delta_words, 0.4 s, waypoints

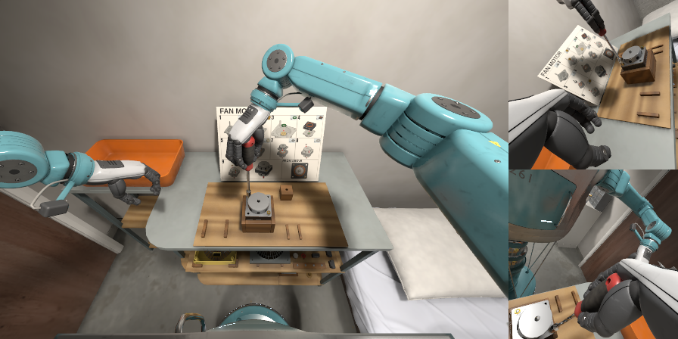R -18 309 317, 1 100 -6, -82 -3 -58, 18, tips 15 29 124, 23 62 125, 6 61 123. L -287 373 254, 1 100 -1, -64 0 -76, 31, tips 15 -24 124, 24 -70 125, 6 -70 125. Base. Head 0 47. Camera 575, 0 73 68, 100 0 0

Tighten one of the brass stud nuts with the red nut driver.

R up 1 near 1 ccw 14 close 15t501513496i499492497m501495498 L right 0 tipaway 0 close 1t499500500i500500500m500500500 B500500500 E501500
